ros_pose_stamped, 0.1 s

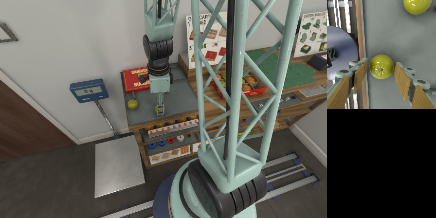R 459 -55 55, 0 0 -100, 90 -43 0, 62. Camera 44 171 640, 53 -32 -79, -52 -86 0
pose: {position: {x: 0.4585, y: -0.0550, z: 0.0553}, orientation: {x: 0.845, y: 0.535, z: 0.001, w: 0.001}}
gripper: {position: 0.0624}

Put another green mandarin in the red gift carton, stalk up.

pose: {position: {x: 0.4585, y: -0.0550, z: 0.0553}, orientation: {x: 0.845, y: 0.535, z: 0.001, w: 0.000}}
gripper: {position: 0.0494}
